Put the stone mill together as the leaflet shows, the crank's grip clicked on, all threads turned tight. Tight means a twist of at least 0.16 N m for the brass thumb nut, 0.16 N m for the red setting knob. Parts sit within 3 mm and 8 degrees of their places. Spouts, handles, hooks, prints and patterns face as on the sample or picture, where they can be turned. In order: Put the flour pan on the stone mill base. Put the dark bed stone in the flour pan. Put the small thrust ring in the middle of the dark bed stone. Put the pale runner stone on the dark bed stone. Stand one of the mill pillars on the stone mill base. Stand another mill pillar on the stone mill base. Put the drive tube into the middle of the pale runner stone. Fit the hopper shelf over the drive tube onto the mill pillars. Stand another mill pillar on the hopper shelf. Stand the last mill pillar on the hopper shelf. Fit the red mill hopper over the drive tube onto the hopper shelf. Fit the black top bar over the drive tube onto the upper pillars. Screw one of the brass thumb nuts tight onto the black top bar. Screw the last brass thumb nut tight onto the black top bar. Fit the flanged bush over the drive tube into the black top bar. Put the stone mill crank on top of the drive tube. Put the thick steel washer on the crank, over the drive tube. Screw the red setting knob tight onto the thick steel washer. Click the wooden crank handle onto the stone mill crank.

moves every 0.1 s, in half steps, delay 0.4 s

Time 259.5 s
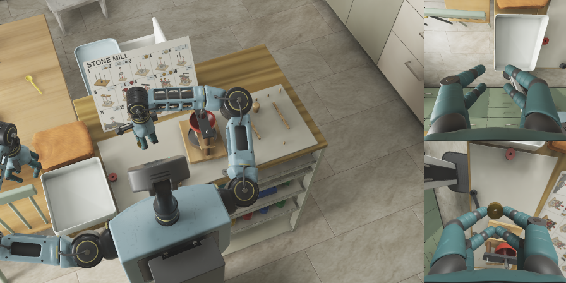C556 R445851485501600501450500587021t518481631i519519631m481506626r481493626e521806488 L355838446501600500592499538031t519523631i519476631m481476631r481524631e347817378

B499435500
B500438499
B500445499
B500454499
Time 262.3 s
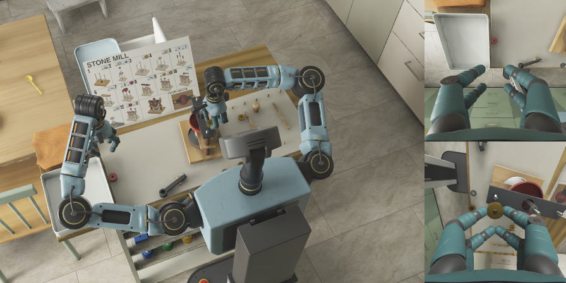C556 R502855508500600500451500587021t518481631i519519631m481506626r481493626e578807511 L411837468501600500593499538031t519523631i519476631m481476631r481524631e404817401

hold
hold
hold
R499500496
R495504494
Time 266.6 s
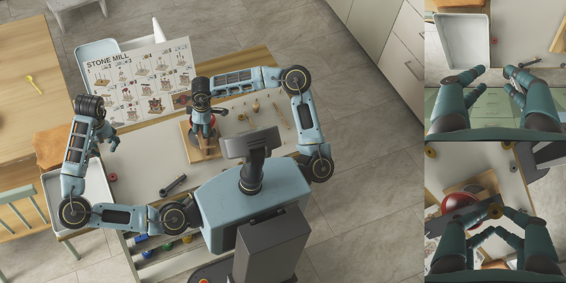C556 R491864506500600500470500404021t518482631i519518631m481506626r481493626e565789498 L411837468501600500593499538031t519523631i519476631m481476631r481524631e404817401

R510500503502552501500
hold
hold
hold
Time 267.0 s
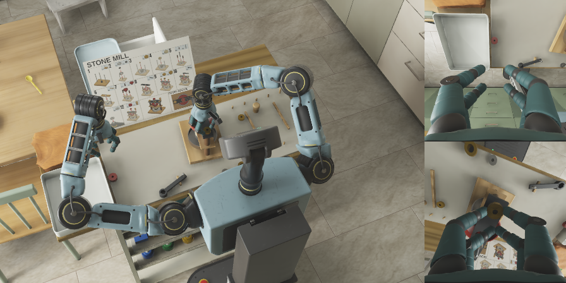C556 R493864508500600500417500445021t518481631i519518631m481506626r481493626e564785494 L411837468501600500593499538031t519523631i519476631m481476631r481524631e404817401

hold
R499500498500476500500t500505499i499491497m500499500r500502500
R495500494500450500500t500501500i500499500m500499500r500499500
R493500489500414500500t500498500i500502500m500502500r500498500
R492500485500388500500t500496500i500504500m500504500r500496500
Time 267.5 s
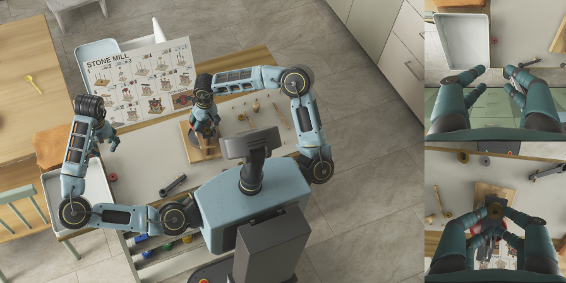C556 R493864508500600500411500454021t518481631i519518631m481506626r481493626e564784493 L411837468501600500593499538031t519523631i519476631m481476631r481524631e404817401

R493500481500370500500t500495500i500506500m500510502r500491502
R494498479499364502500t500495499m500512503r500488503
R499498477499362502500t500498499i500502499m500512503r500489503e506526523
R503498476500362500500i500500499m500509503r500491503
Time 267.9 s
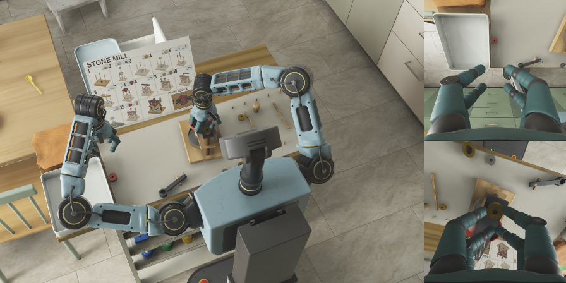C556 R492864507500600500431500428025t518479632i519520631m481507627r481492627e564787496 L411837468501600500593499538031t519523631i519476631m481476631r481524631e404817401

R509498478500362500500t500501500i500499500
R513498479500362500500m500503501
R516500482500362500500m500502500r500498500
R519500485500362500500
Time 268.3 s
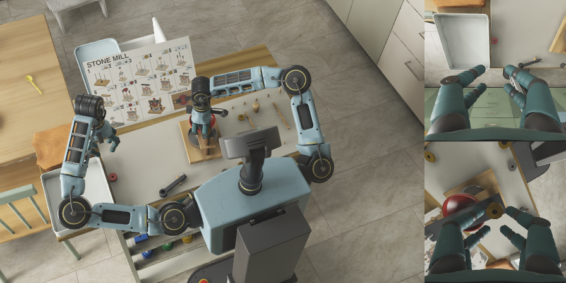C556 R490864504500600500505500400034t518475631i519525631m481519630r481481630e566791500 L411837468501600500593499538031t519523631i519476631m481476631r481524631e404817401

R522498488500362500500m500501500e520524518
R523498492500362500500e522524517
R526498497500362500500e522526517
R525498501500362500500e521528519
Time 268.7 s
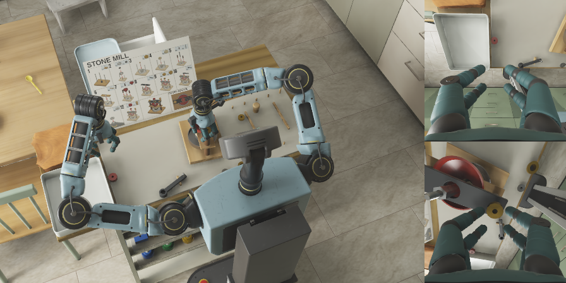C556 R492864501500600500570500428033t518475631i519524631m481523631r481477631e568795503 L411837468501600500593499538031t519523631i519476631m481476631r481524631e404817401

R523498507500362500500e521530519
R522500509500362500500e518530516
R519500512500362500500e516530515
R516498515500362500500e512532514
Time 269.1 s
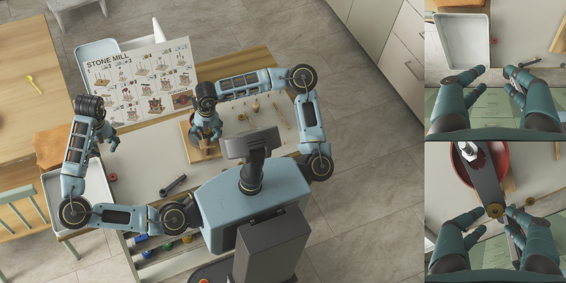C556 R496863500500600500599500513032t518475631i519524631m481524631r481476631e572800507 L411837468501600500593499538031t519523631i519476631m481476631r481524631e404817401

R511498518500362500500e509530513
R508498521500362500500e505526510
R502500521500362500500e500524508
R498500520500360500500e496522507
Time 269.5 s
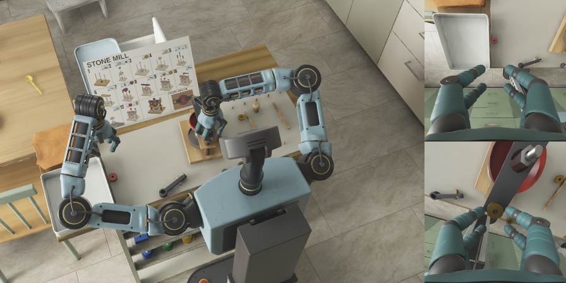C556 R499863501500600500566500575032t518475631i519524631m481524631r481476631e575804510 L411838468501600500593499538031t519523631i519476631m481476631r481524631e404817401

R495498517500360500500
R491498516502364501500t500505500i500495500m500495500r500504500
R490498512502384501500
R493500508500414500500t500505500i500495500r500504500
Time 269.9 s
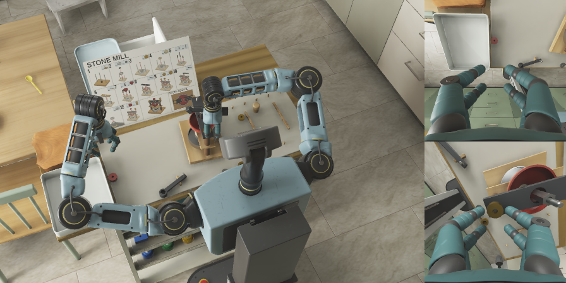C556 R500863505500600500480500598032t518475631i519524631m481524631r481476631e576810512 L411837468501600500593499538031t519523631i519476631m481476631r481524631e404817401

R499500502500470500500t500501500i500498500m500499500r500501500
R506500495500526500500t500505498i500490496m500492497r500508497
R514498489500582500500t500511496i500482493m500484494r500516494
R515498484500618500500t500514494i500477490m500480491r500520491e512478495
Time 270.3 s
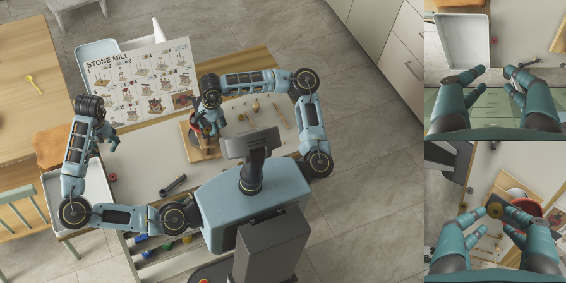C556 R498863508500600500418500557026t518479631i519521631m481520631r481479631e574813513 L411837468501600500593499538031t519523631i519476631m481476631r481524631e404817401

R515498479500638500500m500485493r500515494e512474493
R511498476500644500500t500515495i500477490m500490496r500509496e509472492
R506498475499646502500m500492497r500508497e503474490
R501498475500648500500
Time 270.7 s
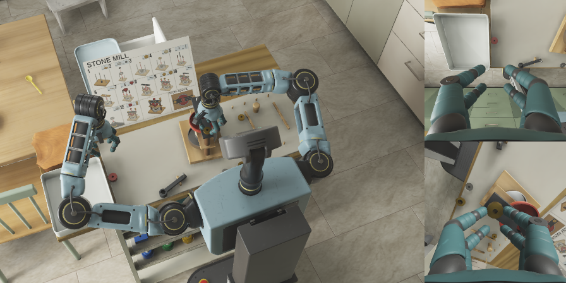C556 R498863508500600500429500571022t518481630i519519631m481510628r481489628e575812513 L411837468501600500593499538031t519523631i519476631m481476631r481524631e404817401

R497498476500648500500
R492498479500648500500t501513495i500478491m500494497r500506497
R487498481499646502500t501511496i500480492m500496498r500504498e483472487
R484498485499646502500t500510497i500482494m500497499r500503499e480468483
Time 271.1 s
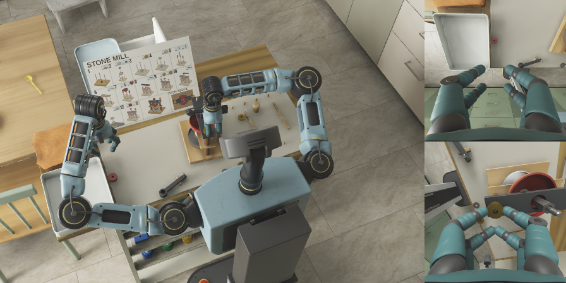C556 R500863504500600500507500600021t518482630i519519631m481505626r481494626e576807511 L411838468501600500593499538031t519523631i519476631m481476631r481524631e404817401

R483498488500646500500t500510497i500483494m500498499r500502499e479466481
R481498494500648500500
R480498498500648500500t500509498i500484495m500499500r500501500
R480498504500648500500i500485495
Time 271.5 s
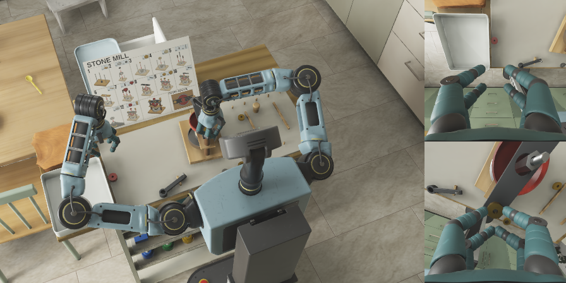C556 R498863501500600500581500559021t519482630i519519631m481506626r481493626e574802509 L411837468501600500593499538031t519523631i519476631m481476631r481524631e404817401

R483498509500646500500t500508497i500486495m500501500r500500501
R486498512502646501500t500506498i500488496m500502501r500498501e478470477
R489498515502646501500t500505499i500491498m500505502r500495502e480470475
R492498519502646501500t500504499i500492498m500505502r500495502e483470474
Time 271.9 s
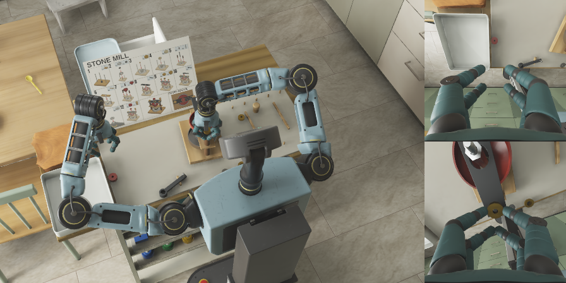C556 R494863500500600500597500475022t518481631i519519631m481506627r481493627e569797505 L411838468501600500593499538031t519523631i519476631m481476631r481524631e404817401

R498498520499646502500r500496501e486472477
R502498521499646502500
R508500521500648500500
R511500520500648500500t500507498i500490496m500498499r500502499
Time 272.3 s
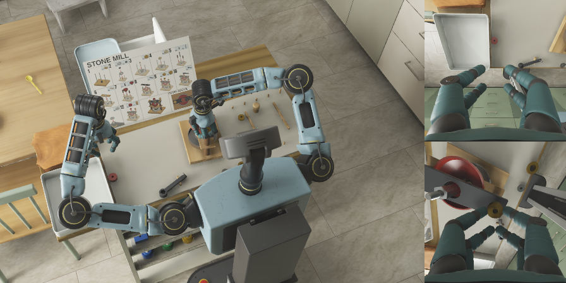C556 R491863502500600500544500410023t518480631i519519631m481509628r481490628e566792501 L411838468501600500593499538031t519523631i519476631m481476631r481524631e404817401

R516500517500646500500t500508497i500487495m500496498r500504498
R519498514500642500500t500509497i500486495m500494498r500506498
R520498510500622500500t500510497i500485495m500494498r500506498
R517498505500596500500t500511496i500484494m500494498r500505498
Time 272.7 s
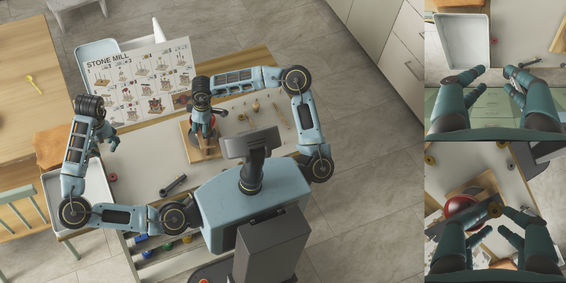C556 R491863506500600500459500409023t518480631i519519631m481512629r481487629e565787497 L411837468501600500593499538031t519523631i519476631m481476631r481524631e404817401

R512498502500558500500t500510497m500497499r500503499
Rt500508497i500487495m500501500r500499500
Rt500507498i500489496m500503501r500498501
Rt500506498i500490497m500504501r500497501
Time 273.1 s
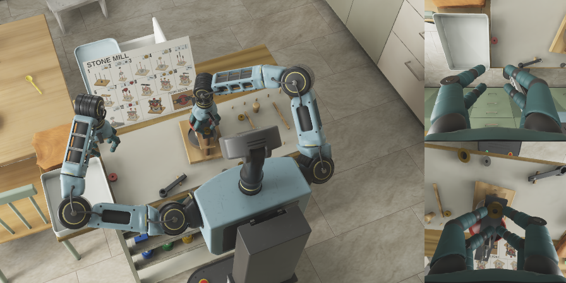C556 R494863509500600500406500466022t518481631i519519631m481507627r481492627e565783493 L411837468501600500593499538031t519523631i519476631m481476631r481524631e404817401

Rm500502501
R502498499500496500500t500505498i500492497r500499500
R499498498500476500500t500502500i500497499m500499500r500501500
R495498496500448500500t500499500i500501500m500500499r500500499
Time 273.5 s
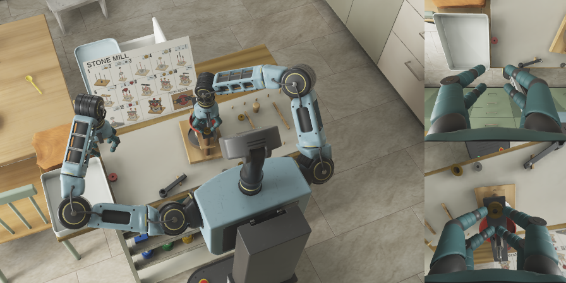C556 R494863509500600500401500484022t518481631i519519631m481508628r481491627e565782492 L411837468501600500593499538031t519523631i519476631m481476631r481524631e404817401

R490498493500412500500t500497500i500503500m500502500r500498500
R487500488500382500500t500495500i500505500m500504500r500495500
R486500483500364500500e498530527
R489500480501356502500t500499500i500502500m500508501r500493501e499530525
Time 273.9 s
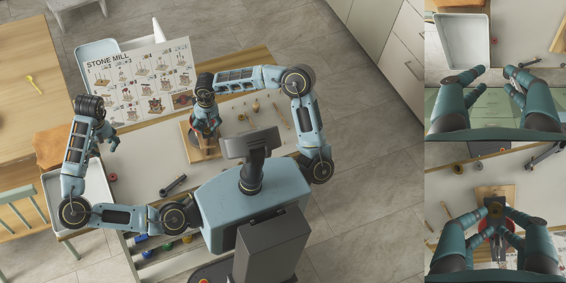C556 R494863509500600500403500476023t518480631i519520631m481509628r481490628e565782492 L411837468501600500593499538031t519523631i519476631m481476631r481524631e404817401

R494500479501354502500i500501500m500509502r500492502
R499500477500354500500m500509502r500492503
R503498476500356500500t501500500m500507502r500493502
R507498477500356500500r500495502
